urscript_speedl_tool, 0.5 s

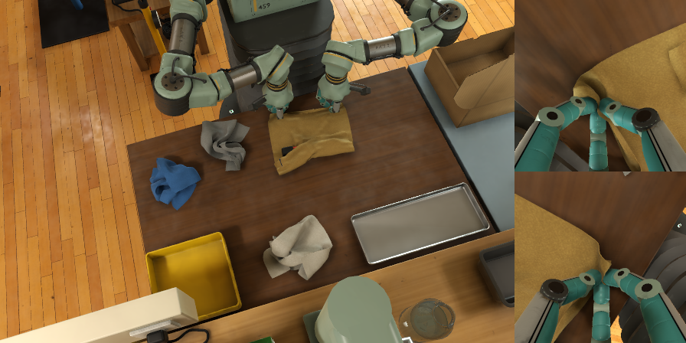R -17 1137 721, 0 100 1, -12 -1 99, 2, tips 0 -7 148, 8 7 148, -8 6 148. L 146 1137 735, 0 100 0, 19 0 -98, 4, tips 0 7 148, 9 -7 148, -8 -8 148. Base. Camera 1953, -7 91 42, 100 7 0

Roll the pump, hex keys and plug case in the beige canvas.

speedl(in_tool([0.000, -0.002, 0.001, 0.00, 0.00, 0.00]), a=5) # right
rq_move(203) # right
set_thumb([0.000, 0.041, -0.029]) # right
set_index([-0.055, -0.032, -0.048]) # right
set_middle([0.051, -0.029, -0.047]) # right
speedl(in_tool([0.001, 0.001, 0.001, 0.00, 0.00, 0.00]), a=5) # left
rq_move(204) # left
set_thumb([0.000, -0.046, -0.031]) # left
set_index([-0.050, 0.028, -0.047]) # left
set_middle([0.058, 0.032, -0.047]) # left
set_base([0.000, 0.000, 0.000])
